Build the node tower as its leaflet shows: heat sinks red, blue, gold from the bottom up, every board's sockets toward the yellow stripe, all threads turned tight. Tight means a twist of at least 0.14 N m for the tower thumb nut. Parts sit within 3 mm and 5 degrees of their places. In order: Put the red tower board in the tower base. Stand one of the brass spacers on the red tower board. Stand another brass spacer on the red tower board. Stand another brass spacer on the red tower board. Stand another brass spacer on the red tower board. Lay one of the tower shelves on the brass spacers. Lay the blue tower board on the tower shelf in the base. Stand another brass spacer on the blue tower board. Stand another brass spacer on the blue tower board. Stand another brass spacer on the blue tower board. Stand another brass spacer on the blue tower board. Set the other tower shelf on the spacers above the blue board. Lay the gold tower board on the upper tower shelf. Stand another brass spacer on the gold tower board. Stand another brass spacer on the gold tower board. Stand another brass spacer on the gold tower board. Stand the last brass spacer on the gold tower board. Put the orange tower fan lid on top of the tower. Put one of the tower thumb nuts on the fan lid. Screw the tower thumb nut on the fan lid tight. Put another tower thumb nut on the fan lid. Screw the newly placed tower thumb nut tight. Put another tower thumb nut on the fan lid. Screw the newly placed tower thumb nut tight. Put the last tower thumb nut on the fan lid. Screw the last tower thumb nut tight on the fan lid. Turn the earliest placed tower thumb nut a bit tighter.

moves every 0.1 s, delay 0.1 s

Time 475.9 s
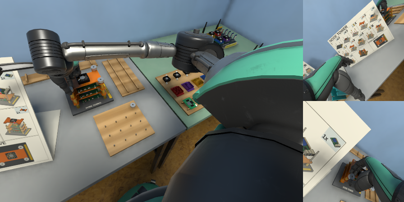C551 R440589330500600501447499585017t515530624i523562625m506562625r490542557l478542552e532551338 L376566221501600500530500404096t515512623i521394624m504394625r487393622l472396602e428510128 E454546

R502497501500450500500t499498500i500503500m500503500
R501498501499450500500t499497500i500503500m500503500
R501500501499451500500m500503500r500499502l500500501e521489500
R501500501499452500500t500498500i500502500r500499504l501497503
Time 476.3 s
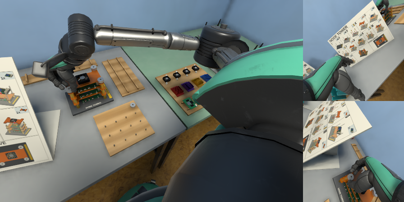C551 R441588330499600501404499528023t515527624i523565625m506566625r490542557l478542552e547547339 L376566221500600500530500404096t515512623i521394624m504394625r487393622l472396602e428510128 E454546

R501500501499452500500i500502500r500499503l500498503
R500501501499452500500m500501500r500499506l500499502
R499502501499451500500l501498503
R499503500499451500500r500500504
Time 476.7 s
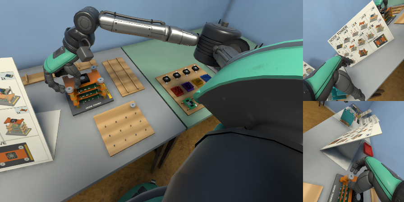C551 R441588330499600500405499468026t515526624i524567625m506568625r490541561l478540555e547546340 L376566221500600500530500405096t515512623i521394624m504394625r487393622l472396602e428510128 E454546

R500502500499455501500r500500502l501499503
R500502499499463501500r500500502
R500501500500479500500r500500501
R500500500l500501501
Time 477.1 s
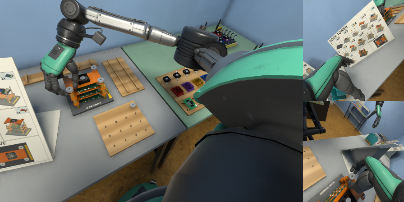C551 R441590330499600497447497415027t515526624i524568625m506568625r490540566l479538558e534549339 L376566221500600500530500404096t515512623i521394624m504394625r487393622l472396602e428510128 E454546

R501500500500499500500
hold
R500500500
Rt500504500i500498500m500497500
Rt500505500i500496500m500495500
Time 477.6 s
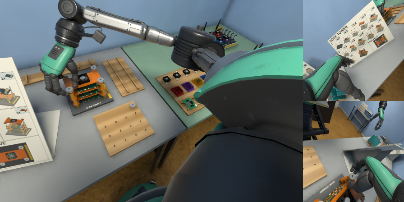C551 R441590330499600497449497414027t515526624i524568625m506568625r490540566l479539559e532549339 L376566221500600500530500405096t515512623i521394624m504394625r487393622l472396602e428510128 E454546

Rt500505500m500495500
R500500500500501500500i500496500m500496500
R500500500500505500500t501502499i500499500m500499499
R500500500500517500500t501507498i500498500m500498499r500500498l500500499
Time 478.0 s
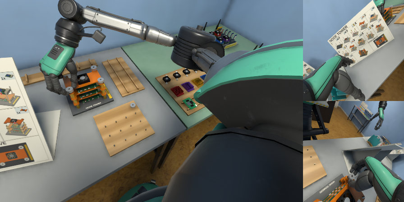C551 R441590330499600497448497414018t515531625i524564625m506563625r490540566l479539559e532549339 L376566221500600500530500405096t515512623i521394624m504394625r487393622l472396602e428510128 E454546

R501500500501530500500t501511497i499497499m500496498r500500497l501500497e528495503
R501500499501541500500
R501499499500547500500i499495499m500496499r500500497l501501497
R500499499500549500500r500500497
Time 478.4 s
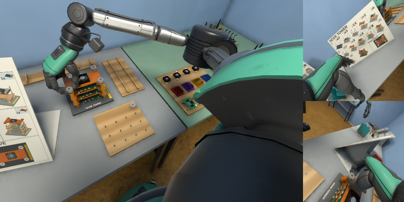C551 R441590330499600499419499441014t514533624i523563625m506561624r490540563l479539557e542547339 L376566221501600500530500404096t515512623i521394624m504394625r487393622l472396602e428510128 E454546

R500500499500548500500t503510498m500495499l500500498
R499500498500548501500t503509497r500500497l500500498
R499500499500548501500t503508498i500497499m500497499l500500498
R499500499500549500500t502506498i500498499m500498499r500501497l500501498
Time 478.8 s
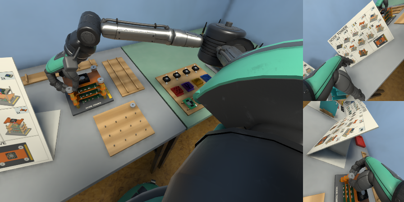C551 R441590330499600499400499508014t514533624i523562625m506561625r490540560l479540554e550545339 L376566221500600500530500404096t515512623i521394624m504394625r487393622l472396602e428510128 E454546

R498500499501550500500t502505499m500499499e472507501
R498500499501551500500r500501499l500501499
R498500499501550500500t503507498r499501500
R498500499500546499500t504509498m500498499
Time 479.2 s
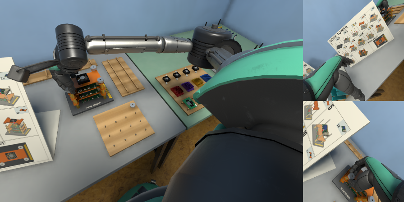C551 R441590330498600500430499572015t513532624i524562625m506561625r490541558l479541552e540548339 L376566221500600500530500404096t515512623i521394624m504394625r487393622l472396602e428510128 E454546

R498499499500540499500m500497499r500501499e458507493
R498499499501525499500t504510497i500497499l500501499
R498499500501510499500t504509498r500501498
hold
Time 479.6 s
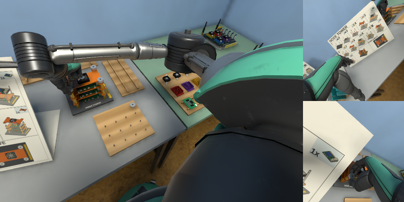C551 R441590330499600501476499597015t514532624i524562625m506561625r490542557l478541552e526552337 L376566221500600500530500405096t515512623i521394624m504394625r487393622l472396602e428510128 E454546

hold
R499498500500485499500t504507498i499498499
R499497500500468499500t501503500i500499500m500499500
R499496501500457500500t500499500i500501500m500501500
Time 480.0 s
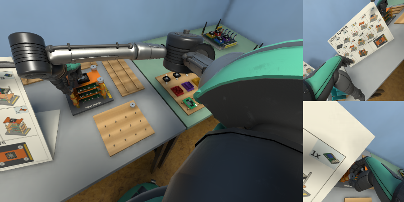C551 R441590330500600501472499596015t514532624i524562625m506561625r490543556l478542551e527551337 L376566221500600500530500404096t515512623i521394624m504394625r487393622l472396602e428510128 E454546

R500496501500452500500t499499500e543487505
R501496501500450500500t499499499i500503500m500502499e540486503
R501497501500450500500t499498499i500503500m500502499e534488501
R501499501500451500500t499497499i500504500m500504500
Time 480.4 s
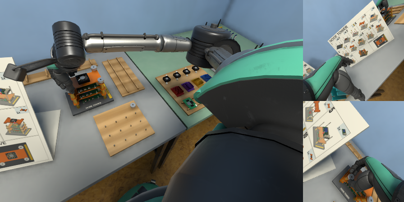C551 R441588330499600501418499557018t514530624i524564625m506563625r490543556l478542551e544547340 L376566221500600500530500404096t515512623i521394624m504394625r487393622l472396602e428510128 E454546

R501499502499452500500t500496500i500502500r500499502l500499501
R501500502499452500500m500503501r500497503l501497503
R500501501499452501500t501498501i500501501r500498506l500499504
R499502500499451500500r500499504l500499503
